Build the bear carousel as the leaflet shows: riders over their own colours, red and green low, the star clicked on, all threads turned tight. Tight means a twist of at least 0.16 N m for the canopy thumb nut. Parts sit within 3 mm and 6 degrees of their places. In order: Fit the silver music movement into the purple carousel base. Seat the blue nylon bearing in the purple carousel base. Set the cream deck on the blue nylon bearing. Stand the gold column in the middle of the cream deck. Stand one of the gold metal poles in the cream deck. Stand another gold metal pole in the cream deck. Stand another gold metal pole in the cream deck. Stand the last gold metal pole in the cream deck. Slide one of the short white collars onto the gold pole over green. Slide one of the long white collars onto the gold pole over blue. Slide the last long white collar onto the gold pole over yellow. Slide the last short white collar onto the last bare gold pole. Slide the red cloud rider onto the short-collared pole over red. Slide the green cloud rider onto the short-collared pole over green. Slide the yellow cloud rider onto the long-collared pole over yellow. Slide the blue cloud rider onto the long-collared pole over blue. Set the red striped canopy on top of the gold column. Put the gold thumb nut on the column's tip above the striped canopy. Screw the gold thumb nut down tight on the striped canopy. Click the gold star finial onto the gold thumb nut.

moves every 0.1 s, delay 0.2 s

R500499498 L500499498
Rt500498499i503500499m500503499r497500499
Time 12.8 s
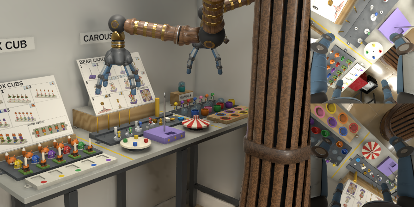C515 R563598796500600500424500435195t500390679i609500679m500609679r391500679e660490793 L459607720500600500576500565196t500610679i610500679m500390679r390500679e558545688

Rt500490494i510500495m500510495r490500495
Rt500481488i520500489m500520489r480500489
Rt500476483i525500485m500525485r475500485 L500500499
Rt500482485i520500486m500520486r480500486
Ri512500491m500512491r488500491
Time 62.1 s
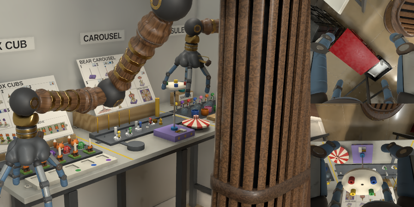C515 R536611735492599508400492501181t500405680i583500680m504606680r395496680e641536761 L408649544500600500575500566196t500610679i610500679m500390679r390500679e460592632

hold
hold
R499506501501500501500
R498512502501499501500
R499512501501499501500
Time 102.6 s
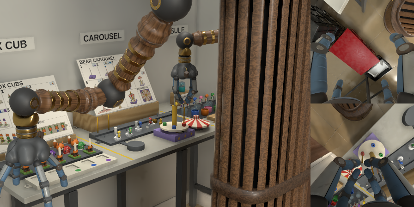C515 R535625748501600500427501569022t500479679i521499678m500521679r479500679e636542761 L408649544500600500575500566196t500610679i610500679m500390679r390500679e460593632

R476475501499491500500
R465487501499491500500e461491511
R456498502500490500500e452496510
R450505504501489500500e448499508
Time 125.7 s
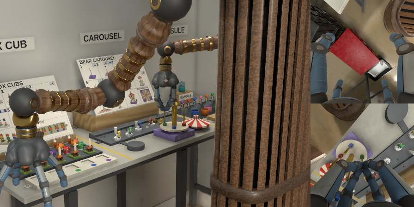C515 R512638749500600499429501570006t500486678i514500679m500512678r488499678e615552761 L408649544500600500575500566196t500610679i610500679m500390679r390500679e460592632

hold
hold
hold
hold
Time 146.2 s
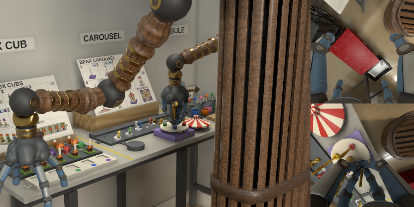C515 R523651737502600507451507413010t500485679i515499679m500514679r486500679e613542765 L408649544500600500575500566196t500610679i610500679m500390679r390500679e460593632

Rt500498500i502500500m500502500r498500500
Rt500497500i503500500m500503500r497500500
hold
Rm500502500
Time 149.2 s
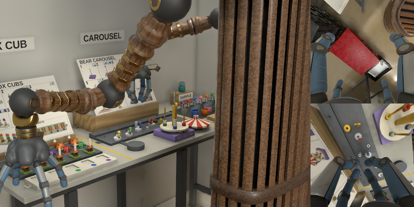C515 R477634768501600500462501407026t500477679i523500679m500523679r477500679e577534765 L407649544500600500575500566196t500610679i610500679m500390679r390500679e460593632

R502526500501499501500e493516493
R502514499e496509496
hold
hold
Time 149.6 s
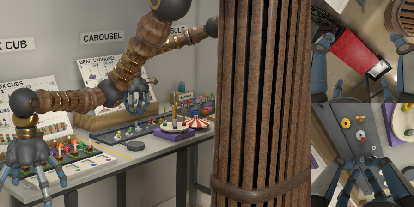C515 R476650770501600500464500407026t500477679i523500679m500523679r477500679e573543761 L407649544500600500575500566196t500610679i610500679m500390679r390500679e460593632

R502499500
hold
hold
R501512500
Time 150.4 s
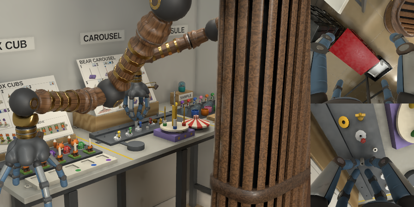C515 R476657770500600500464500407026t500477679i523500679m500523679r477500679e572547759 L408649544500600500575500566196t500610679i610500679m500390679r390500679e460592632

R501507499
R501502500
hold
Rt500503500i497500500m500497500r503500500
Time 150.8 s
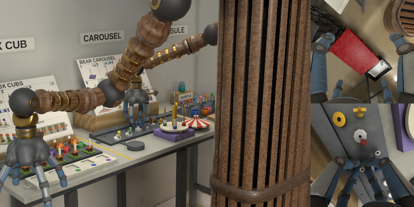C515 R476664770500600500464500407026t500477679i523500679m500523679r477500679e571551757 L407649544500600500575500566196t500610679i610500679m500390679r390500679e460592632

Rt500505500i495500500m500495500r505500500
Rt500505500m500495500r506500500
Rt500505500i495500500m500494500r506500500
Rt500505500i495500500m500494500r506500500
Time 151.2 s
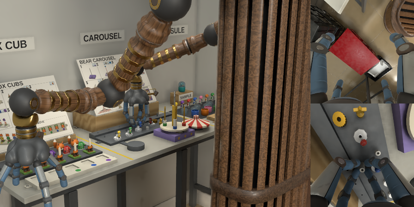C515 R476664770500600500464500407022t500480679i521500679m500521679r479500679e571551757 L407649544500600500575500566196t500610679i610500679m500390679r390500679e460592632

Rt500505500i495500500m500494500r506500500
Rt500506499i494500499m500493499r506500499
Rt500503498i495500497m500495497r505500497
Rt500506496i490500494m500489493r511500493
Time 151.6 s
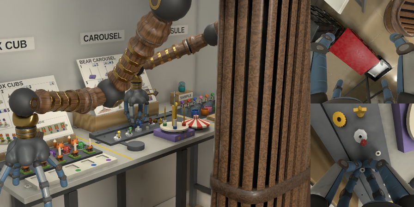C515 R476664770500600500464500407012t500485679i516500679m500516680r484500680e571551757 L407649544500600500575500566196t500610679i610500679m500390679r390500679e460592632

Rt500510493i485500490m500484489r516500489
hold
Rr515501491
hold
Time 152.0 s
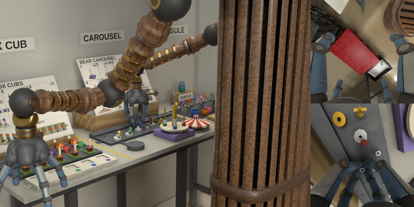C515 R476664770500600500464500407009t500486679i515500679m500514679r486500679e571551757 L407649544500600500575500566196t500610679i610500679m500390679r390500679e460592632

hold
R502489499r515500492e499492503
R505477499
R514470497500501500500
R524469494499503500500
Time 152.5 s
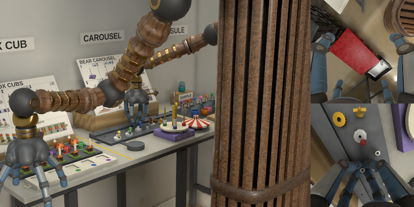C515 R476662770500600501464500407008t500486678i514500678m500514679r486500679e571549758 L407649544500600500575500566196t500610679i610500679m500390679r390500679e460593632

R532467492499504500500e533484513
R538466491499504500500e537481513
R541467491499504499500e539481511
R543468491499504499500e540481509
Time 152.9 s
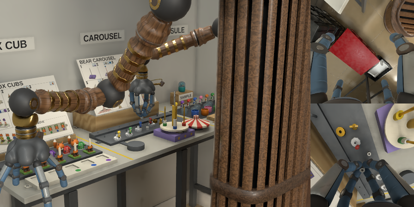C515 R485649768499600501461501408008t500486678i514500678m500514679r486500679e584542764 L407649544500600500575500566196t500610679i610500679m500390679r390500679e460592632

R543469490499504499500
R543470490499505499500
R541473490499504499500
R537478491499503499500
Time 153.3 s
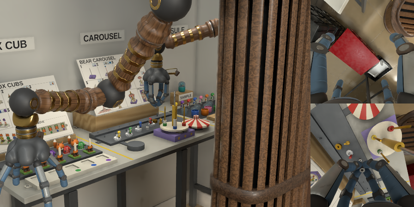C515 R503634764499600501455501410008t500486678i514500678m500514679r486500679e604533768 L408649544500600500575500566196t500610679i610500679m500390679r390500679e460593632

R529486493499503499500e524490499
R520493495
R510498497
hold
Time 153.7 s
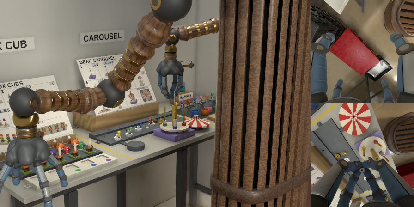C515 R519625760499600501450501413008t500486678i514500678m500514679r486500679e620527768 L408649544500600500575500566196t500610679i610500679m500390679r390500679e460593632

hold
R501499499
R502500499
R505504501499500499500
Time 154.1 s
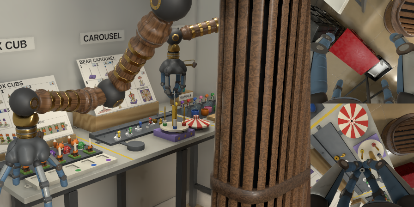C515 R521625759500600500450500413008t500486678i514500678m500514679r486500679e622526768 L408649544500600500575500566196t500610679i610500679m500390679r390500679e460592632

R508509502
R506510501
R503508500
R501506499
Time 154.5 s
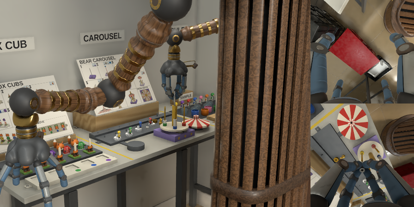C515 R523627760501600499450500413008t500486678i514500678m500514679r486500679e623527768 L408649544500600500575500566196t500610679i610500679m500390679r390500679e460593632

R500505499
R500505499
R501505499
hold
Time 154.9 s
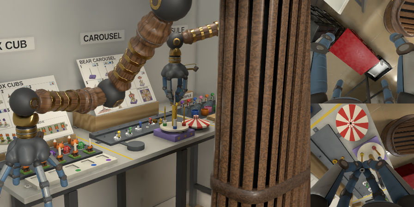C515 R524630760501600499450500413008t500486678i514500678m500514679r486500679e623529767 L408649544500600500575500566196t500610679i610500679m500390679r390500679e460593632

Ri486500492m499486492r515500491
hold
hold
R501494498
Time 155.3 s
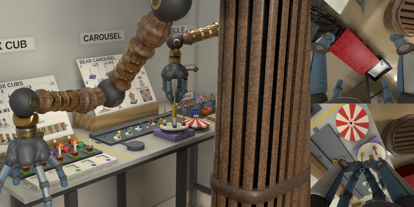C515 R524631761501600500450500413008t500486678i514500678m500514678r486499679e623530767 L408649544500600500575500566196t500610679i610500679m500390679r390500679e460592632

R500486497
R496484497e494490503
R493486497
R495492498
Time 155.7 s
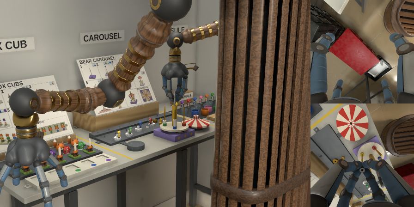C515 R524628760501600499450500413008t500486678i514500678m500514678r486499679e623529767 L408649544500600500575500566196t500610679i610500679m500390679r390500679e460593632

R499497499
hold
hold
hold
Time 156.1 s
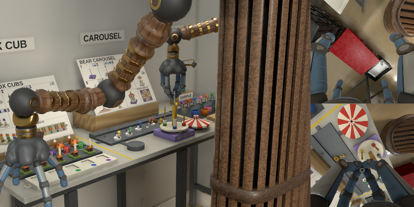C515 R521624760501600499450500413008t500486678i514500678m500514678r486499679e621526768 L408649544500600500575500566196t500610679i610500679m500390679r390500679e460593632

R504505499501500499500
R507511500501500498500
R506511500
R503508499
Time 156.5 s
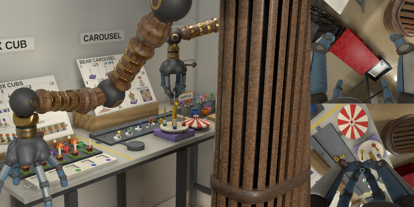C515 R522625760502600500450501413008t500486678i514500678m500514678r486499679e621526768 L408649544500600500575500566196t500610679i610500679m500390679r390500679e460593632

R501506499501500500500
R500505499
R500505499
R501504499
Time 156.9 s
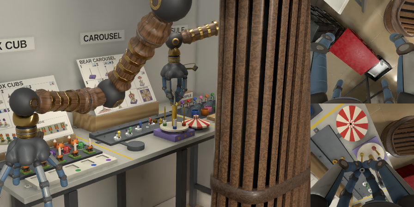C515 R524630760503600501450502413008t500486678i514500678m500514678r486499679e621529768 L408649544500600500575500566196t500610679i610500679m500390679r390500679e460593632

R501502499
Rt500510494m500486492
hold
hold
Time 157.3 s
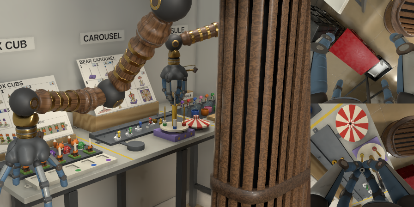C515 R524632760503600501450502413008t500486678i514500678m500514678r486499679e621530768 L408649544500600500575500566196t500610679i610500679m500390679r390500679e460593632

R500508500500500499500
R499518500
R499525500495500500500
R500528501491500500500e495519496
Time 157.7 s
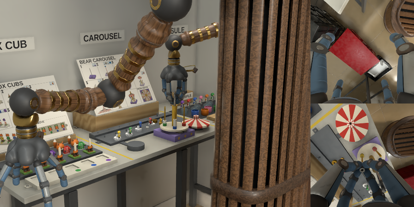C515 R524633760504600501450502413008t500486678i514500678m500514679r486499679e620531767 L408649544500600500575500566196t500610679i610500679m500390679r390500679e460593632

R502529500493500500500e495518496
R501526499e495516496
R501518499e496511497
R501509499t500508496i489500495m500490495r511500494
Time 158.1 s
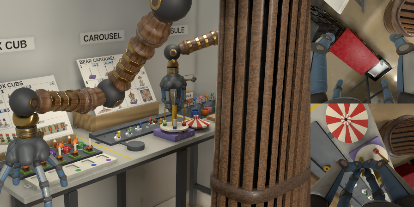C515 R523644760504600492450495413008t500486678i514500678m500514679r486499679e618538766 L408649544500600500575500566196t500610679i610500679m500390679r390500679e460593632

Rt500503499i496500498m500496498r504500498
R501500499t500499500i501500500m500501500r499500500
Rt500499500r499500500
Rt500498499i502500499m500502499r498500499
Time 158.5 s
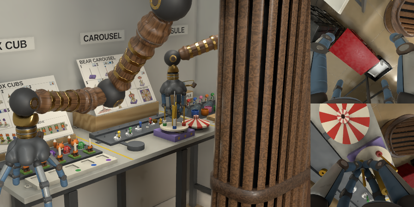C515 R523651760504600491450494413009t500486679i515500679m500514679r486499679e617541765 L408649544500600500575500566196t500610679i610500679m500390679r390500679e460592632

R500500499t500498499i502500499m500502499r498500499
Rt500497500i502500500m500502500r497500500
Rt500498500i502500500m500502500
hold
